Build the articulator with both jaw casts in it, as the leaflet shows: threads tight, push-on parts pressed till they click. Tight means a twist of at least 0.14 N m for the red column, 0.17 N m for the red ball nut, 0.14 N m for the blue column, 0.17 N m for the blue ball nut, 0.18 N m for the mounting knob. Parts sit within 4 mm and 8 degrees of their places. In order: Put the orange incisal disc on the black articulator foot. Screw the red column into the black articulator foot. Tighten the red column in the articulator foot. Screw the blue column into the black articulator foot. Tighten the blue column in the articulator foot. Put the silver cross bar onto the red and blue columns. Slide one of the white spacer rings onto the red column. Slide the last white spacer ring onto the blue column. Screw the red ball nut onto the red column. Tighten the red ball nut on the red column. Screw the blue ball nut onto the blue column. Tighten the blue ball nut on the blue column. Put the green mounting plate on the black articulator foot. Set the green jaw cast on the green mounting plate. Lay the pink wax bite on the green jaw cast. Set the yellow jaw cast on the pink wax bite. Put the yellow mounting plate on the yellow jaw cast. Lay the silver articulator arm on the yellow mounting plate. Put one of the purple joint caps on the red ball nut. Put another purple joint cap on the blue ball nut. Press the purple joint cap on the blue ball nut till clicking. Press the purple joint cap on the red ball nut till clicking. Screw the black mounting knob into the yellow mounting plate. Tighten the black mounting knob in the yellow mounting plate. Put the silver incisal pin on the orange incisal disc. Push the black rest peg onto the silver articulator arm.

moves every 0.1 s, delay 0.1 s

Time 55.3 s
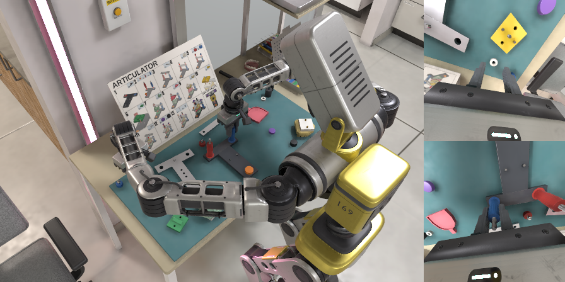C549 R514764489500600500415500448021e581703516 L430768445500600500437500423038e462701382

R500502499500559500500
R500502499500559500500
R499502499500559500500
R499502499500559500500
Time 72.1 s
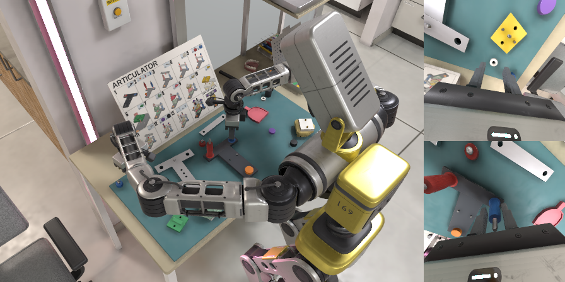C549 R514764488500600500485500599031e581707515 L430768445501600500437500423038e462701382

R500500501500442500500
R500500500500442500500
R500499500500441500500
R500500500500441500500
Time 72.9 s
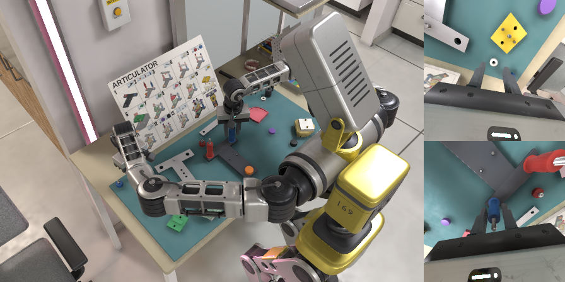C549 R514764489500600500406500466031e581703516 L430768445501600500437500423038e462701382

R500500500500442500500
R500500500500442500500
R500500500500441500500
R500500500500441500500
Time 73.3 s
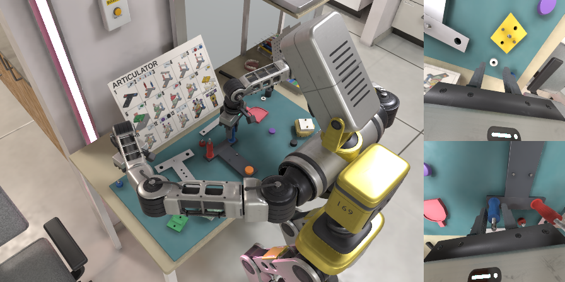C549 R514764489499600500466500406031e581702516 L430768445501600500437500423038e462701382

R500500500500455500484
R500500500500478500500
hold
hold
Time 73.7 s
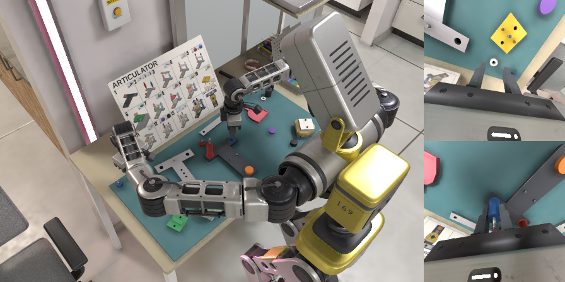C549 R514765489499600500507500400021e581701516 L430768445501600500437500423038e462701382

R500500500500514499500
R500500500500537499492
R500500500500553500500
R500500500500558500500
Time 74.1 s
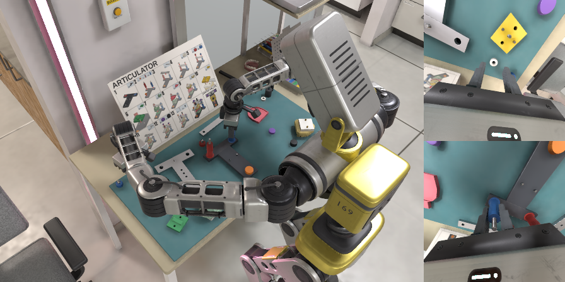C549 R514765489500600500461500408021e581702516 L430768445500600500437500423038e462701382

R500500500500558500500
R500500500500558500500
R500500500500559500500
R500500499500559500500
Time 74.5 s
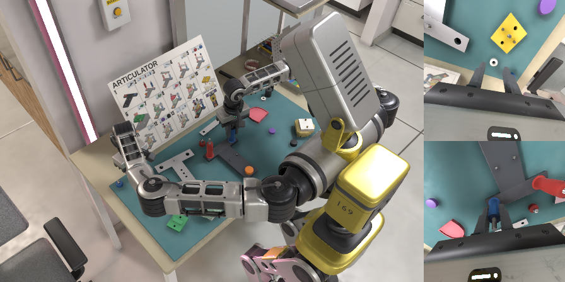C549 R514765489500600500404500471021e581704516 L430768445500600500437500423038e462701382

R500500499500559500500
R500500499500559500500
R499500499500558500500
R499500499500558500500
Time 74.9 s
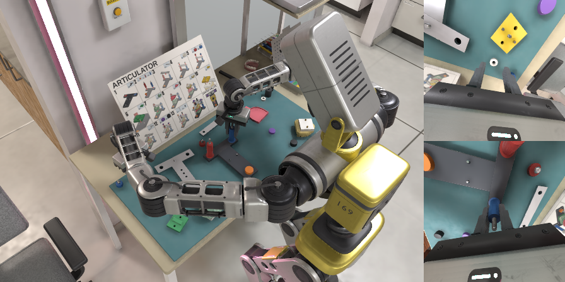C549 R514765489500600500417500556021e581705516 L430768445500600500437500423038e462701382

R499500500500559500500
R499500500500559500500
R499500500500559500500
R499500500500558500500
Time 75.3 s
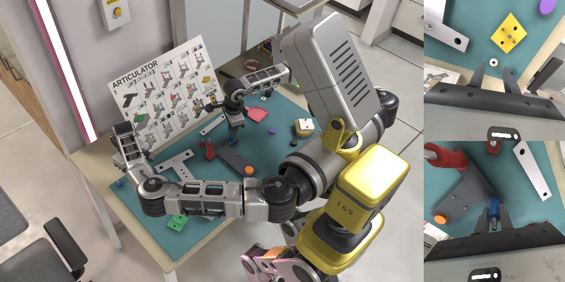C549 R514765489500600500502500600021e581708515 L430768445500600500437500423038e462701382

R499500500500558500500
R499500500500559500500
R499500500500559500500
R499500500500559500500
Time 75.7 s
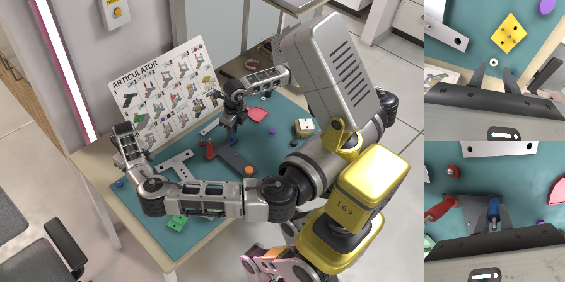C549 R514765489500600500571500570021e582710515 L430768445500600500437500423038e462701382

R499500500500559500500
R499500500500559500500
R499500500500558500500
R499500500500558500500
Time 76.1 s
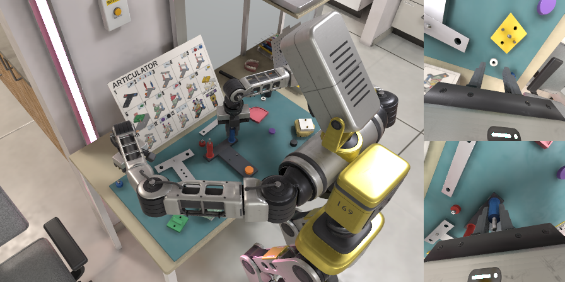C549 R514765489500600500599500490021e582713514 L430768445500600500437500423038e462701382

R500500500500559500500e500504499
R500500500500559500500
R500500500500545500500
R500500500500522500500
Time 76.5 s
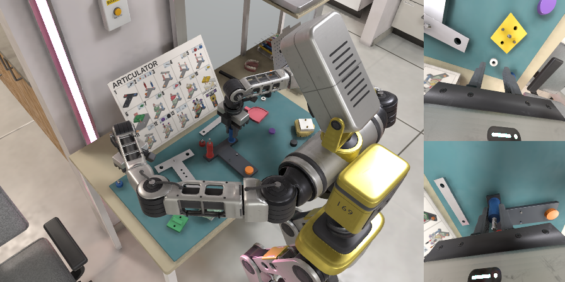C549 R514765489500600500559500419021e582715514 L430768445501600500437500423038e462701382

hold
hold
R500500500500500500510
hold
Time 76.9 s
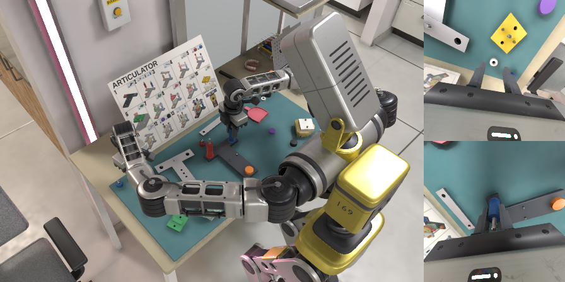C549 R514765489500600500557500418026e582715514 L430768445500600500437500423038e462701382

hold
hold
R500500500500496500500
R500500500500476500500
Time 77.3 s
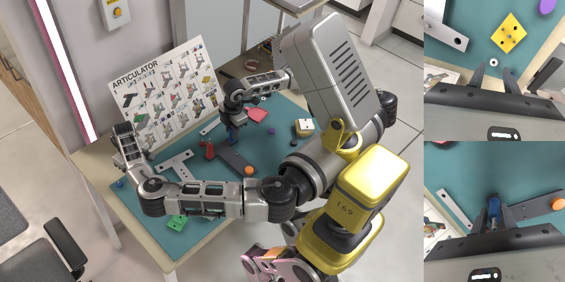C549 R514765489500600500559500419031e582715514 L430768445500600500437500423038e462701382

R500500500500455500500
R500500500500445500500
R500500500500443500500
R500500500500443500500
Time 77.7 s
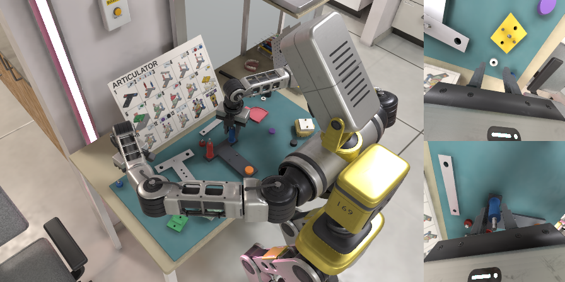C549 R514765489500600500598500482031e582713514 L430768445500600500437500423038e462701382

R500499500500443500500
R500500500500443500500
R500500500500444500500
R500500500500444500500
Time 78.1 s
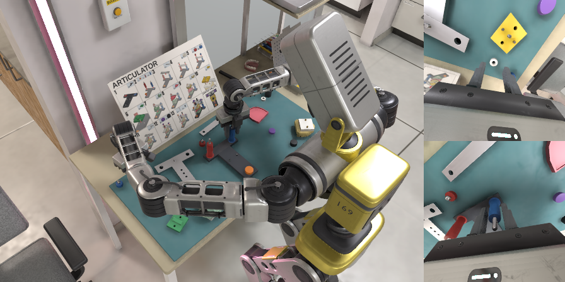C549 R514765489500600500578500562031e581710515 L430768445501600500437500423038e462701382

R500500500500443500500
R500500500500443500500
R500500500500443500500
R500500500500443500500
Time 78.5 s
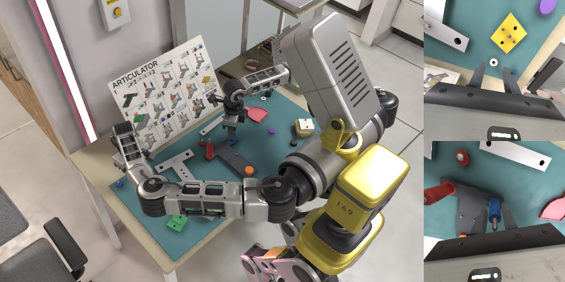C549 R514765489500600500504500600031e581707515 L430768445501600500437500423038e462701382

R500500500500443500500
R500500500500443500500
R500500500500443500500
R500500500499443500500
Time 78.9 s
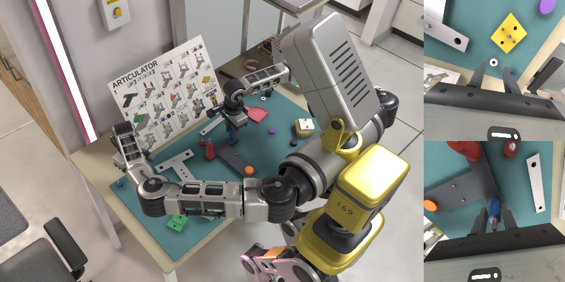C549 R514765489500600500427499568031e581705516 L430768445500600500437500423038e462701382

R500500500499443500500
R500500501500444500500
R500500500501444500500
R500500500500443500500
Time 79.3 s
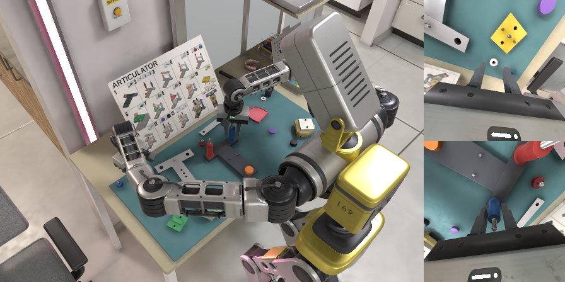C549 R514765489500600500400500490031e581704516 L430768445500600500437500423038e462701382

R500500500500447500484
R500500500500467500500
R500500500500488500500
hold
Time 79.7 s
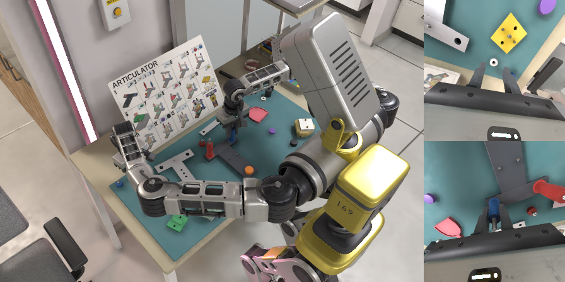C549 R514765489500600500418500442021e581703516 L430768445501600500437500423038e462701382

R500500500500504500492
R500500500500523500500
R500500500500544500500
R500500500500554500500
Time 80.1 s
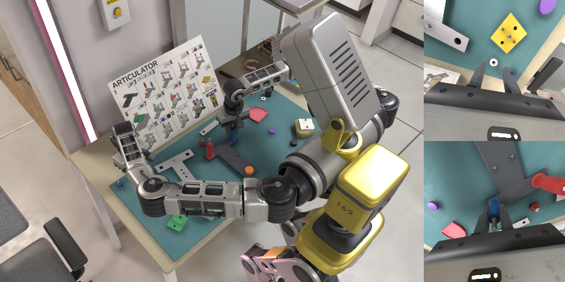C549 R514765489500600500404500473021e581704516 L430768445501600500437500423038e462701382

R500500500500556500500
R500500500500556500500
R500499500500555500500
R500499500500555500500
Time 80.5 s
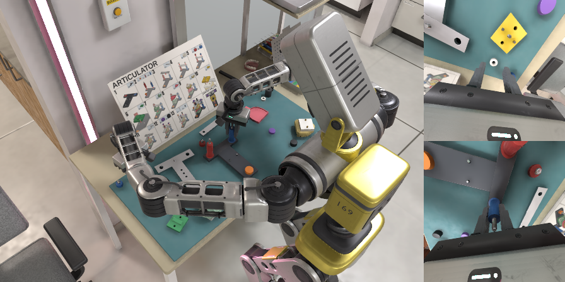C549 R514765489500600500415500553021e581705516 L430768445501600500437500423038e462701382

R500499500500556500500
R500499500500556500500
R500499500500556500500
R500499500500555500500
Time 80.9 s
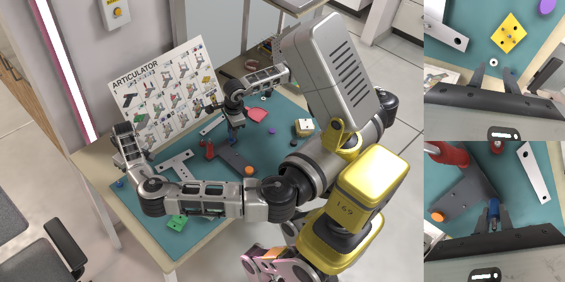C549 R514765489500600500483500599021e581707516 L430768445501600500437500423038e462701382

R499499500500555500500
R499499500500556500500
R500499500500557500500
R500499500500557500500
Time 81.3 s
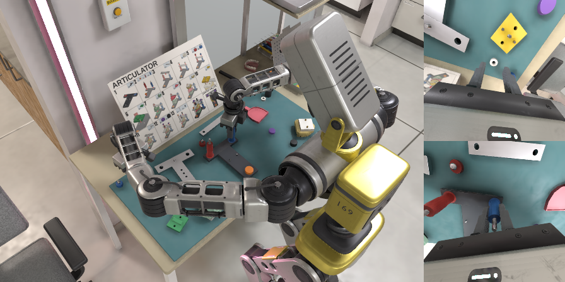C549 R514765489500600500570500572022e581709515 L430768445501600500437500423038e462701382

R500500499500556500500
R500500499500556500500
R500500499500553500500
R500500499500542500500
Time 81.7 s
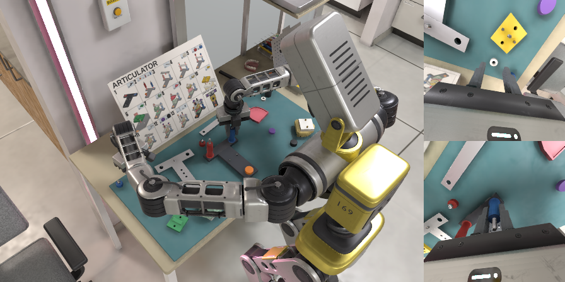C549 R514765489500600500600500501022e582712515 L430768445500600500437500423038e462701382

R499500499500528500500
R499500500500519500500
R499500500500513500500
R499500499500507500500
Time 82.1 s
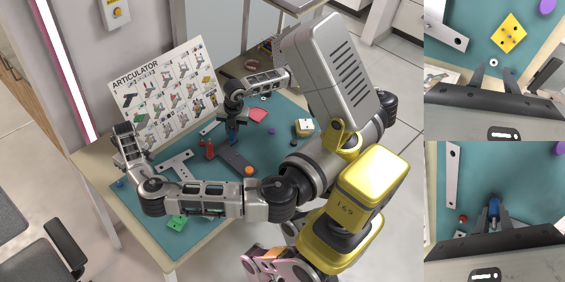C549 R514765489500600500597500475021e582713514 L431768445500600500437500423038e462701382

hold
hold
R499500500500507500500
R499500500500514500500
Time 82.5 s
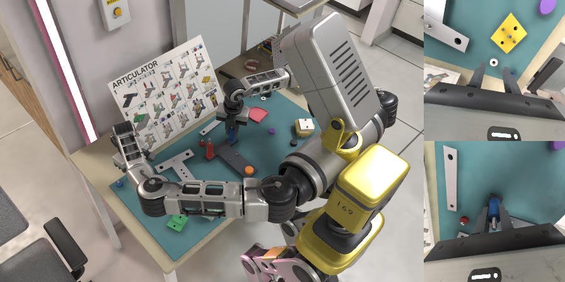C549 R514765489500600500596500471022e582713514 L431768445500600500437500423038e462701382

R499500500500515500500
R499500499500512500500
R499500499500507500500
hold
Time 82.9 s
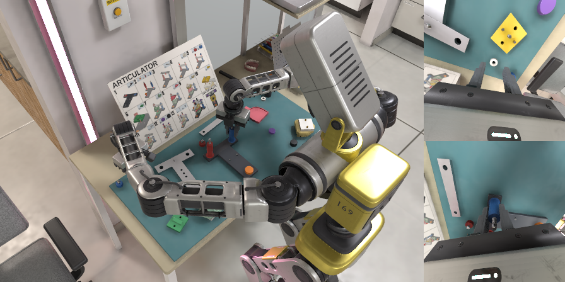C549 R514765489500600500589500455022e581714514 L430768445500600500437500423038e462701382

hold
R499500500500500500511
hold
R500500500
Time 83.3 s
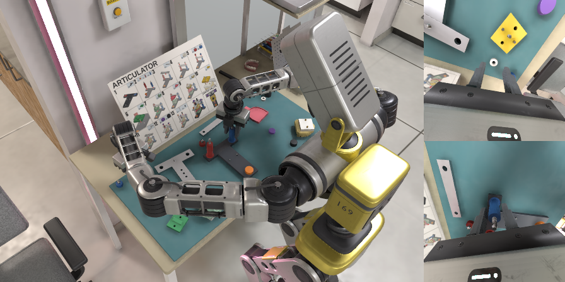C549 R514765489500600500589500455032e581714514 L430768445501600500437500423038e462701382

hold
R501499500
R500490500
R500480500
R500471500
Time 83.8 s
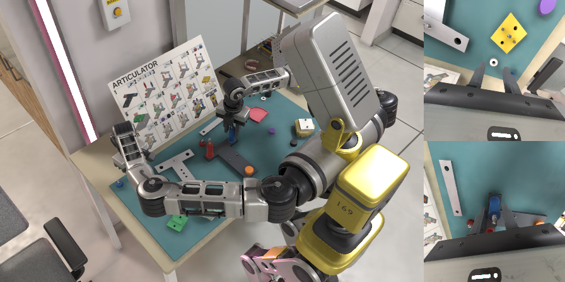C549 R514760489500600500589500455032e581712514 L430768445501600500437500423038e462701382

R500466501
R497468503499502500500
R494475507499503500510
R489484514500505500500
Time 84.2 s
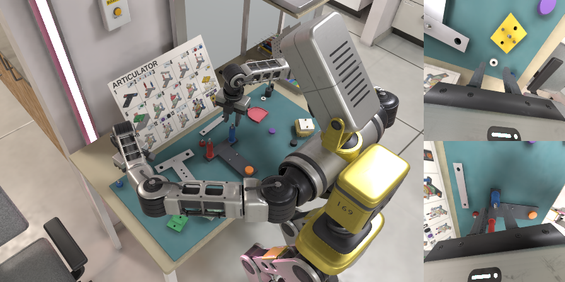C549 R513747490500600500588500453042e579705515 L430768445500600500437500423038e462701382

R485493519500507500500
R483503521500508500500
R483512521501508500500
R484520520501507500500
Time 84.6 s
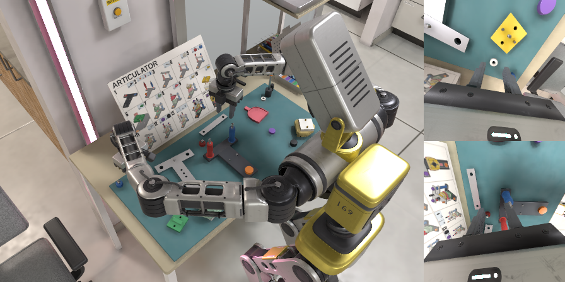C549 R506748499500600500582500443042e576704513 L430768445500600500437500423038e462701382

R486525518500507501500
R487528516500506501500
R488529515500506500500
R489529514501505500500
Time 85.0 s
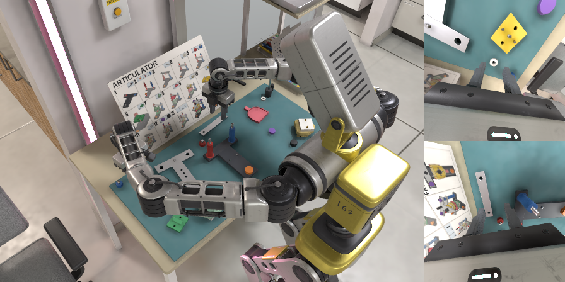C549 R499761507501600499576499435042e572708509 L430768445500600500437500423038e462701382

R490525512501505501500
R493517508
R497510504500502500500
R499504502
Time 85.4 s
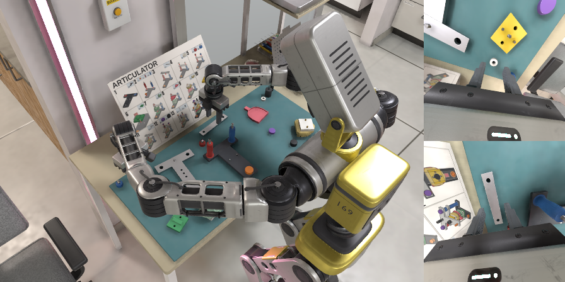C549 R497767510500600500573500432042e569711506 L430768445500600500437500423038e462701382

hold
hold
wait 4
R500507499
R500514499
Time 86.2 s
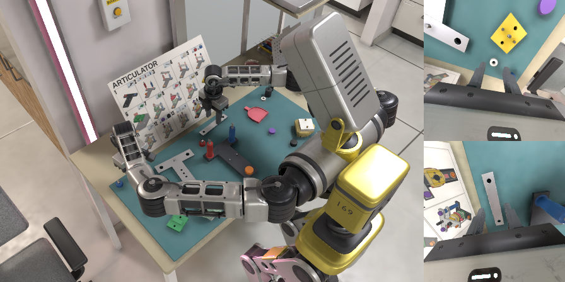C549 R497768510500600500573500431042e569711506 L430768445501600500437500423038e462701382

R500518499
R499517499
R499512500
R500507500
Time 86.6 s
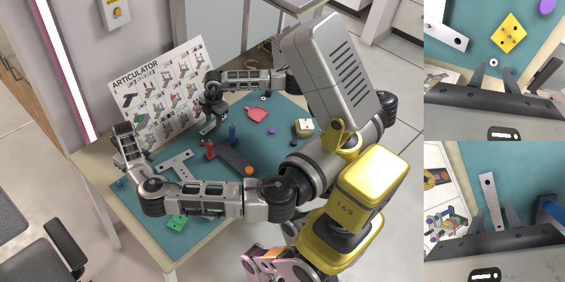C549 R497775510500600500573500431042e568714504 L430768445500600500437500423038e462701382

hold
hold
hold
R500500500500500500460
R500500500500500500460
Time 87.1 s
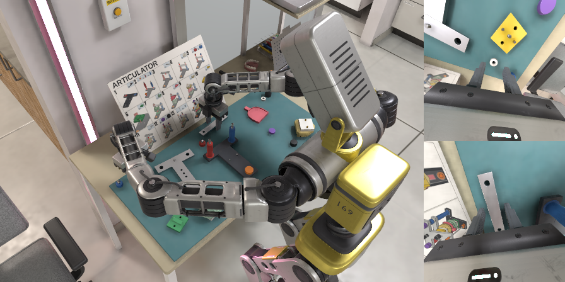C549 R497776510500600500573500431042e568714504 L430768445500600500437500423038e462701382

R500500500500500500460
R500500500500500500490
R500500500500500500490
R500500500500500500490
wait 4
R500492499
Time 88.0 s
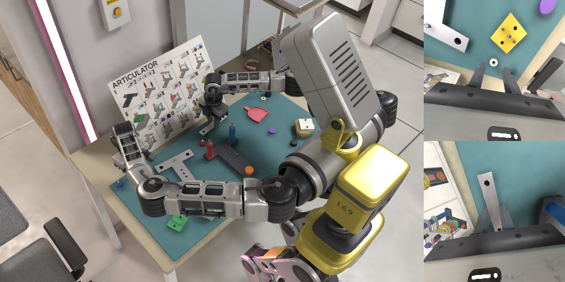C549 R497776510500600500573500431023e568714504 L430768445501600500437500423038e462701382

R500483498
R501477495
R502475490500501500500
R504472483
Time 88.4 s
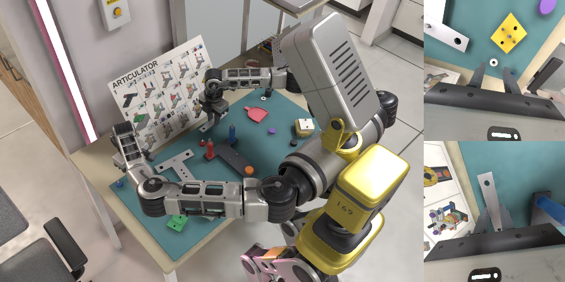C549 R497767507500600500572500431023e570711506 L430768445501600500437500423038e462701382

R506469476500502500500
R507468473
R507468473499502500500
R506470473
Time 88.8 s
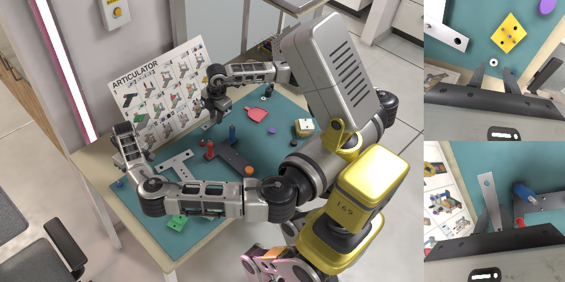C549 R500754496499600500571501429023e571707509 L430768445501600500437500423038e462701382

R506473474500502499500
R505477475
R505482477500501500500
R504488482499501500500
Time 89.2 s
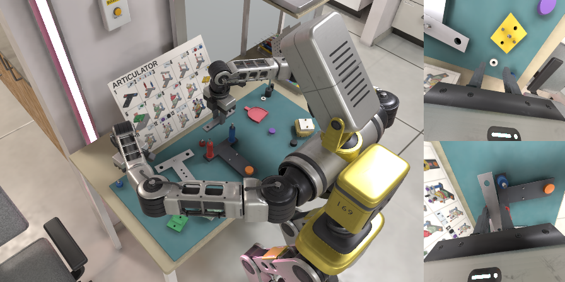C549 R503744485500600501569501428023e570703508 L430768445501600500437500423038e462701382

R503493487499501500500
R502496489
R502498490500501500500
R502501493
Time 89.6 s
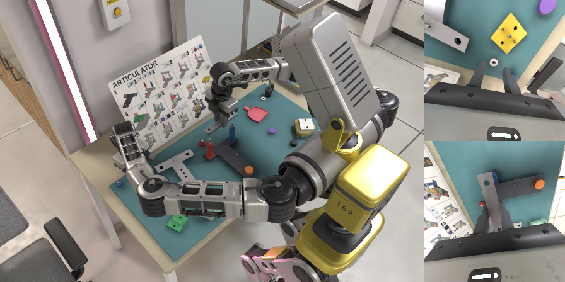C549 R504742480500600500568500426023e569702508 L430768445501600500437500423038e462701382

R501504496
hold
hold
R500500500
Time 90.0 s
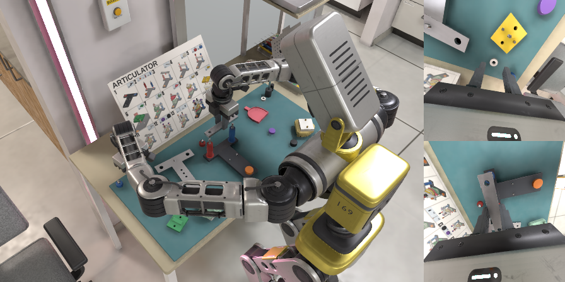C549 R504743479500600500568500426023e569703507 L430768445501600500437500423038e462701382

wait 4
R500508500
R500515500
R500516500
R500513500
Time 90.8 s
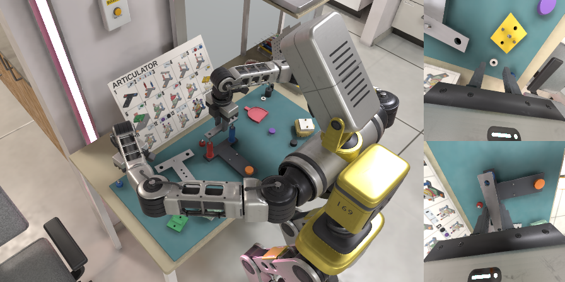C549 R504747479500600500568500426023e569706507 L430768445501600500437500423038e462701382

R500509500
R500506500
R500503500
hold
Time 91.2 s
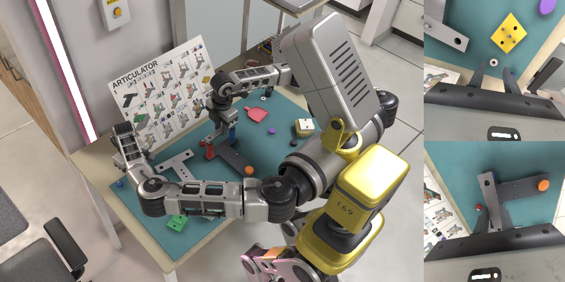C549 R504751479500600500568500426023e570707507 L430768445501600500437500423038e462701382

hold
R500504500
R500509500
R500510500
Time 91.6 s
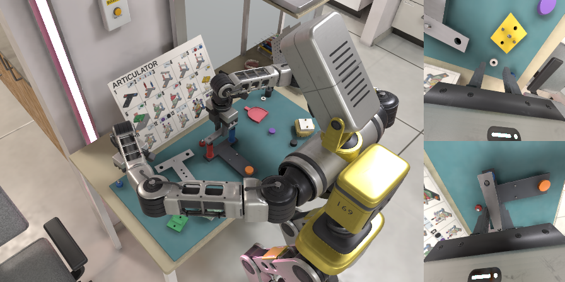C549 R504753479500600500568500426023e570708507 L430768445501600500437500423038e462701382

R500509500
R500507500
R500505500
hold
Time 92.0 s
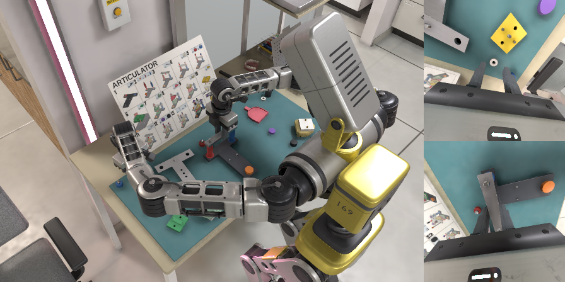C549 R504756479500600500568500426023e570710507 L430768445500600500437500423038e462701382

R500501500500500500500
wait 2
L500506501
R500501500500500500511 L501513501
L501518500500501501500e501504501
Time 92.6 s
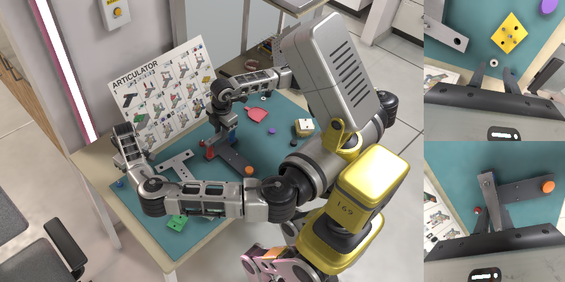C549 R504756479500600500568500426034e570710507 L431772445500600500436500423038e462702382

R500499500 L500517500
R500491500 L501512500
R501483501500499500500 L500507500
R503479504500496500500
